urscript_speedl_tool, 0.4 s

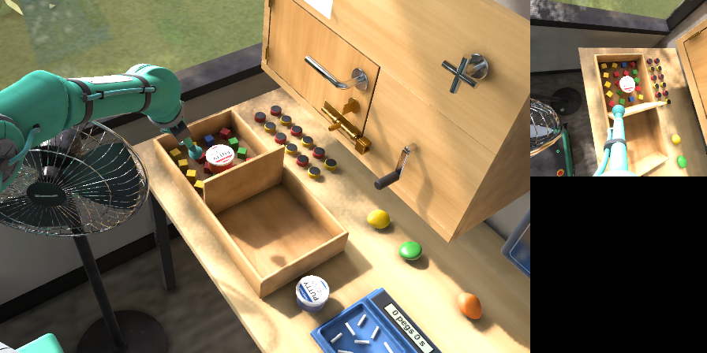R -118 876 853, 18 90 39, 79 -37 49, 40. Camera 1099, 4 74 67, 100 -5 0

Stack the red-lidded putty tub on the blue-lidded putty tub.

speedl(in_tool([0.059, 0.066, 0.109, 0.27, -0.15, 0.01]), a=5)
rq_move(0)
